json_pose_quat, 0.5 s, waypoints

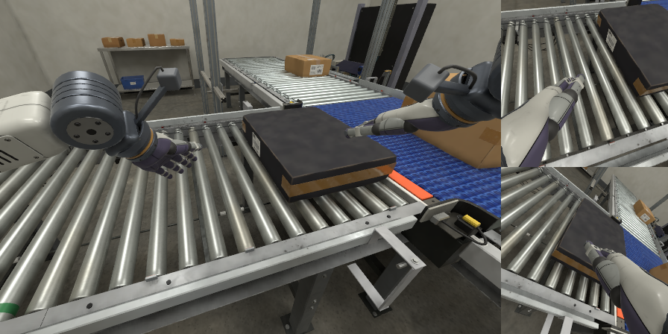R 411 -301 1027, 1 1 -100, 100 2 1, 28, tips 56 104 74, 26 140 101, 4 153 102, -17 145 98, -40 123 85. L 483 35 977, -15 -57 -80, -94 -18 30, 30, tips 55 -104 74, 27 -144 96, 5 -154 102, -18 -145 98, -40 -123 85. Base. Head -9 35. Camera 137 -14 1245, 81 -13 -57, -16 -99 0
{"right": {"position": [0.411, -0.301, 1.027], "rotation": [0.000, -0.699, -0.715, -0.004], "gripper": 0.028, "thumb": [0.056, 0.104, 0.074], "index": [0.026, 0.140, 0.101], "middle": [0.004, 0.153, 0.102], "ring": [-0.017, 0.145, 0.098], "little": [-0.040, 0.123, 0.085]}, "left": {"position": [0.483, 0.035, 0.977], "rotation": [0.288, 0.758, -0.573, 0.121], "gripper": 0.030, "thumb": [0.055, -0.104, 0.074], "index": [0.027, -0.144, 0.096], "middle": [0.005, -0.154, 0.102], "ring": [-0.018, -0.145, 0.098], "little": [-0.040, -0.123, 0.085]}, "base": [0.000, 0.000, 0.000], "head": [-0.158, 0.609]}

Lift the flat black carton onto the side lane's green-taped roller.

{"right": {"position": [0.461, -0.426, 1.070], "rotation": [0.119, -0.805, -0.554, -0.172], "index": [0.027, 0.144, 0.097], "ring": [-0.017, 0.144, 0.097], "little": [-0.040, 0.123, 0.084]}, "left": {"index": [0.027, -0.143, 0.097], "middle": [0.005, -0.154, 0.101]}}
